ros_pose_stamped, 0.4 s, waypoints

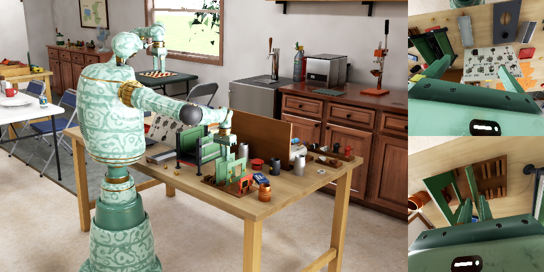R 451 -365 138, 1 -5 -100, -34 94 -6, 18. L 309 170 499, 0 0 -100, 0 100 0, 110. Base. Camera -436 -2069 872, 39 87 -31, 91 -41 0
right_pose: {position: {x: 0.4506, y: -0.3653, z: 0.1378}, orientation: {x: -0.172, y: 0.985, z: -0.028, w: 0.002}}
right_gripper: {position: 0.0177}
left_pose: {position: {x: 0.3090, y: 0.1700, z: 0.4991}, orientation: {x: 0.000, y: -1.000, z: 0.000, w: 0.000}}
left_gripper: {position: 0.1100}
base: {forward: 0.0000, left: 0.0000, turn_left: 0.000}

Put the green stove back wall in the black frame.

right_pose: {position: {x: 0.4505, y: -0.3651, z: 0.1425}, orientation: {x: -0.172, y: 0.985, z: -0.028, w: 0.002}}
right_gripper: {position: 0.0000}
left_pose: {position: {x: 0.3090, y: 0.1699, z: 0.4991}, orientation: {x: 0.000, y: -1.000, z: 0.000, w: 0.000}}
base: {forward: 0.0002, left: 0.0001, turn_left: 0.000}
